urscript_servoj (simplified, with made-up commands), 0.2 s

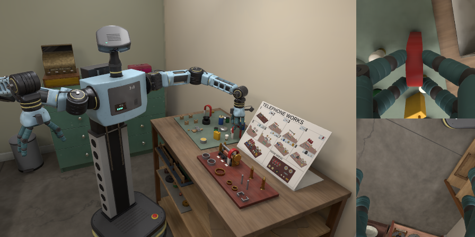R joints 61 125 -38 121 119 -103 -83, 250 -458 312, -1 1 -100, 0 100 1, 112, tips 19 -66 131, 19 66 131, -19 66 131, -19 -66 131. L joints 96 72 -107 71 -84 79 -45, 481 526 87, 0 0 -100, 73 -68 0, 11, tips 19 12 130, 19 -15 130, -19 -14 130, -19 13 130. Torso joints 692. Base. Camera 1103 -671 735, -62 67 -41, 74 68 -1
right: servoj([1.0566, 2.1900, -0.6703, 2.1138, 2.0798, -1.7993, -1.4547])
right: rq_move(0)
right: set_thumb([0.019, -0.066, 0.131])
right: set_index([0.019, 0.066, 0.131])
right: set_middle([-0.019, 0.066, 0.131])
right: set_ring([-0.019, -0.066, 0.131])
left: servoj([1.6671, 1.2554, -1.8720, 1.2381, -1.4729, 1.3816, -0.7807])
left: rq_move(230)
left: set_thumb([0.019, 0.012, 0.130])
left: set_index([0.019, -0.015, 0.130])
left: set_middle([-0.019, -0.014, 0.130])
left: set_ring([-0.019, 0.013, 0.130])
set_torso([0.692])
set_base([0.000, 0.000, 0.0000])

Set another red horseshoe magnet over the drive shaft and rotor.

right: servoj([1.0574, 2.1908, -0.6715, 2.1140, 2.0796, -1.7987, -1.4554])
left: servoj([1.6767, 1.2586, -1.8683, 1.2428, -1.4757, 1.3936, -0.7785])
left: rq_move(255)
left: set_thumb([0.019, -0.017, 0.112])
left: set_index([0.019, 0.028, 0.097])
left: set_middle([-0.019, 0.028, 0.097])
left: set_ring([-0.019, -0.029, 0.097])
